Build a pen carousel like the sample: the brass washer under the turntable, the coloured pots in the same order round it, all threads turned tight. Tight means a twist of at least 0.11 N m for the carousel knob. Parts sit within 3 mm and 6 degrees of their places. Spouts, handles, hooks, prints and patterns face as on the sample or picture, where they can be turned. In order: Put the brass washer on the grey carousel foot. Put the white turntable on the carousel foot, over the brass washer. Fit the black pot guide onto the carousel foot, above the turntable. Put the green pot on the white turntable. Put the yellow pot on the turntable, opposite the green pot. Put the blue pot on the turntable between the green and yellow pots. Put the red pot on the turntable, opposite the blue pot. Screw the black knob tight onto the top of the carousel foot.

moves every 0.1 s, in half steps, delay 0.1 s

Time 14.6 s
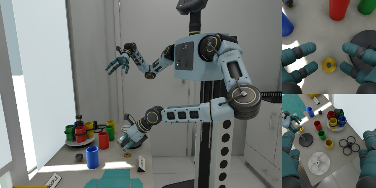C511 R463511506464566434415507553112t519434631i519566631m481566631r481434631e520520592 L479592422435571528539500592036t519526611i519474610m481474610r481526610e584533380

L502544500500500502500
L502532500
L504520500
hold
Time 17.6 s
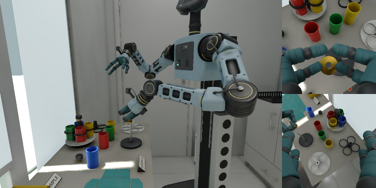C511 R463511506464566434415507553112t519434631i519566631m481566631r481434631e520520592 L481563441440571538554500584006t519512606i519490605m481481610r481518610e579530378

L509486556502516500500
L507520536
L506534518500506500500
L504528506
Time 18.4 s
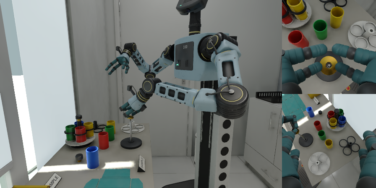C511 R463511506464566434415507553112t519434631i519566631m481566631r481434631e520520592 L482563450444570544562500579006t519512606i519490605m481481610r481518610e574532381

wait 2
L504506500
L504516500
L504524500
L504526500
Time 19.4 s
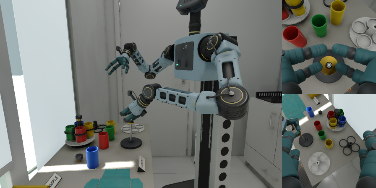C511 R463511506464566434415507553112t519434631i519566631m481566631r481434631e520520592 L482571450444570544562500579006t519512606i519490605m481481610r481518610e575534382

L504580500
L504582500
L504582500
L504576498
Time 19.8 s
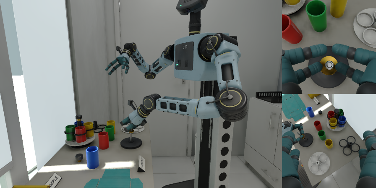C511 R463511506464566434415507553112t519434631i519566631m481566631r481434631e520520592 L482583450444570544562499579006t519512606i519490605m481481610r481518610e577536384

L504562500
L504544498
L502526500
hold
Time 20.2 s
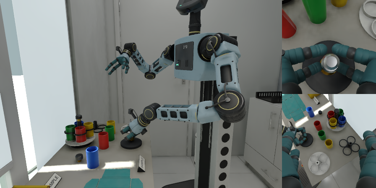C511 R463511506464566434415507553112t519434631i519566631m481566631r481434631e520520592 L482593450444570544562499579006t519512606i519490605m481481610r481518610e577538387

hold
hold
hold
Lt500501501i500499501m500508496r500493496
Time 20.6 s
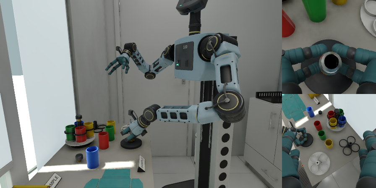C511 R463511506464566434415507553112t519434631i519566631m481566631r481434631e520520592 L482594450444571544562499579006t519512606i519490605m481481610r481518610e577539387

L502500500t500506502i500494503m500502498r500498498
Lt500511502i500488503m500496499r500504499
L502498500t500512502i500487503m500494500r500506500
L502496498i500490502m500493500r500507500
L502490498m500496500r500504500
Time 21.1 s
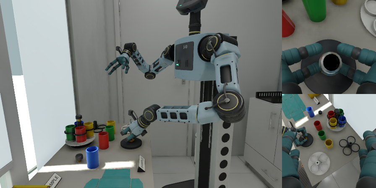C511 R463511506464566434415507553112t519434631i519566631m481566631r481434631e520520592 L482594450444571544562499579024t519521609i519481608m481479609r481521609e577539387

L502468498m500498500
L502442500
L502410500e500486484
L502388500
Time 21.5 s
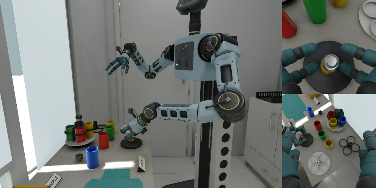C511 R463511506464566434415507553112t519434631i519566631m481566631r481434631e520520592 L482590450444571544562500579033t519525609i519476609m481475609r481525609e577538386

L502378500
L500382500
L500404500
L502428500
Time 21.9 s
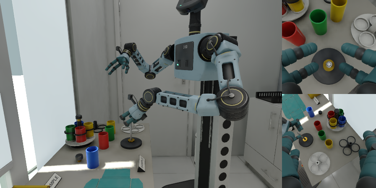C511 R463511506464566433415507553112t519434631i519566631m481566631r481434631e520520592 L482572450444571544561500579033t519525609i519476609m481475609r481525609e576535383

L502456500
hold
hold
hold
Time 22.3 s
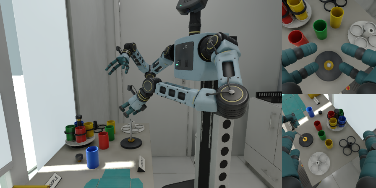C511 R463511506464566433415507553112t519434631i519566631m481566631r481434631e520520592 L482563450444571544562500579033t519525609i519476609m481475609r481525609e574533381

hold
Lm500500501
Lt500505507i500495507m500495507r500505507
Lt500517517i500482517m500482517r500518517
Lt500530521i500468521m500468521r500532521
Lt500534515i500468516m500468516r500532516
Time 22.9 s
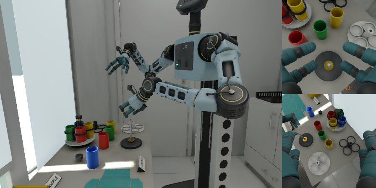C511 R463511506464566434415507553112t519434631i519566631m481566631r481434631e520520592 L482563450444571544562500579044t519531617i519470616m481470616r481530616e574532381

Lt500522506i500473507m500474507r500527507
Lt500512500r500515501
hold
hold
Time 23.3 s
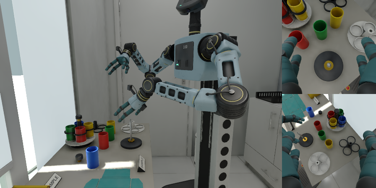C511 R463511506464566434415507553112t519434631i519566631m481566631r481434631e520520592 L482563450444571544562499579111t519563632i519436631m481436631r481564631e574532381

R480498517500504500500 L501486522496500494500t500495500i500506500m500506500r500494500
R455498539500510500500 L503478546492500490500t500488500i500512500m500512500r500488500
R428498564500516500500 L502486580486500484500t500488500r500488500
R410498580500518500500 L501506606483500480500t500489500i500510500m500510500r500489500
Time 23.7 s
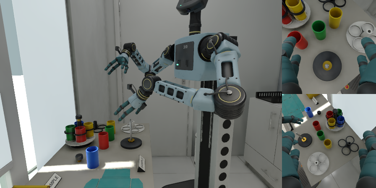C511 R461511508463566434416507554112t519434631i519566631m481566631r481434631e520520592 L482561453446572543562499579105t519560631i519439632m481440632r481561631e572533383

R402498587500518500500 L503526624481500475500t500489500i500511500m500510500r500489500
R404498586500518500500 L503538630479500475500t500489500i500511500m500511500r500489500
R418498572500518502500 L505542632479500475500t500489500i500511500m500510500r500489500e413518626
R437500556500516502500 L505542630479500475500t500489500i500510500m500510500r500489500e421508632
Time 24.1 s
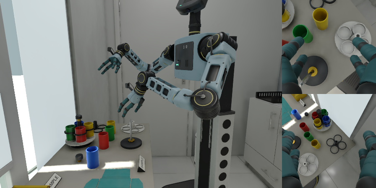C511 R445511521458566438422508562112t519434631i519566631m481566631r481434631e519518593 L482565471456583535561499579077t519545631i519452632m481452632r481548631e557538397

R463498533 L505544626481502477500t500489500i500511500m500510500r500489500e425492622
R484498516 L505544616483502480500t500488500i500511500m500511500r500489500e429478608
R496498504 L506542588486500484500t500490500i500511500m500511500r500488500e446476585
L504538560490500488500t500495500i500511500m500512500r500490500e460478559
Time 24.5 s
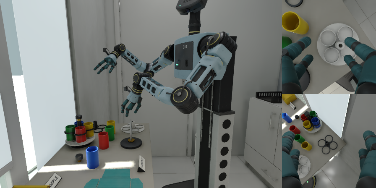C511 R437511528453565440426508567112t519434631i519566631m481566631r481434631e518517593 L482572491468591525562500579052t519532631i519464632m481463632r481535631e544538416

L503526530494500492500t500496500i500506500m500506500r500494500e477484531
Lt500499499i500502499m500502499r500499499
L502504502t500495498i500506498m500506498r500494498
Lt500499500i500502500m500503500r500498500
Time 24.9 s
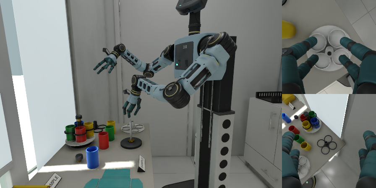C511 R436511528453565441426508567112t519434631i519566631m481566631r481434631e518517593 L483577499473594521561500579037t519526631i519472632m481472632r481527631e539535424

Li500502500m500502500
hold
Lt500501500
hold
R504498496
hold
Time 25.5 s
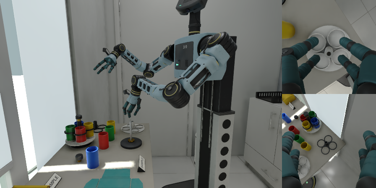C511 R436511528453565441426508567112t519434631i519566631m481566631r481434631e518517593 L483578499474594521562500579034t519525631i519475631m481475631r481525631e539535424

R504496496
hold
hold
hold
L504518496
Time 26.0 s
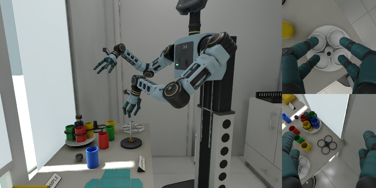C511 R436511528453565441426508567112t519434631i519566631m481566631r481434631e518516592 L483578499474594521562500579034t519525631i519475631m481475631r481525631e539535424

L504538496
L504554496
L504554498
L502546498
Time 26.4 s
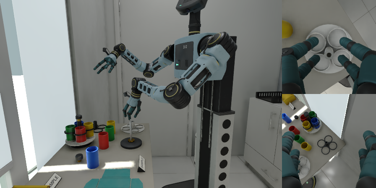C511 R436511528453565441426508567112t519434631i519566631m481566631r481434631e518516592 L483582499474594521562500579034t519525631i519475631m481475631r481525631e540536424

L502534498
L502520498e500498498
hold
hold
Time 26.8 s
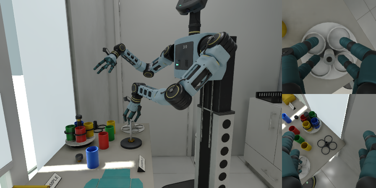C511 R436511528453565441426508567112t519434631i519566631m481566631r481434631e518516592 L483589499474594521562500579034t519525631i519475631m481475631r481525631e541537424

hold
hold
L502500500t500494500i500506500m500506500r500494500
L502502500t500488500i500512500m500512500r500488500
Lt500493500i500506500m500506500r500494500
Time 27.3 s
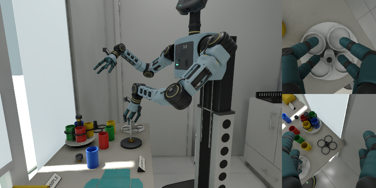C511 R436511528453565441426508567112t519434631i519566631m481566631r481434631e518516592 L483589499474594521562500579032t519524631i519476631m481476631r481524631e541537424

L504502498t500496499i500507498m500507498r500493498
L502502498t500496498i500509496m500510496r500489496
L502502498t500494497i500511496m500513495r500487495
hold
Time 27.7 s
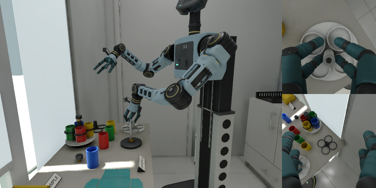C511 R436511528453565441426508567112t519434631i519566631m481566631r481434631e518516592 L483590499474594521562500579014t519515630i519486630m481483631r481517631e541537424

L502498500
L502492500
L502482498
L502456496
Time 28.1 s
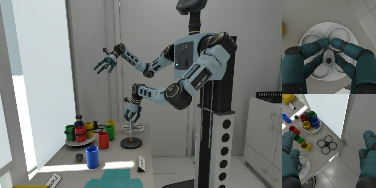C511 R436511528453565441426508567112t519434631i519566631m481566631r481434631e518516592 L483590499474594521562500579001t519511628i519494627m481483630r481517631e541537424

L502426490
L503396474
L503380454500498500500
L502380428500496500500e490476442
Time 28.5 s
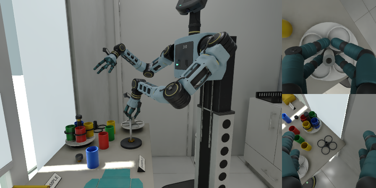C511 R436511528453565441426508567112t519434631i519566631m481566631r481434631e518516593 L483581498473594521562500579000t519511628i519494627m481483630r481517631e539535421

L503388404500496500500e500478432
L503398388500494500500e508478422
L503404380500494500500e512476418
L503410376498494500500e514472418
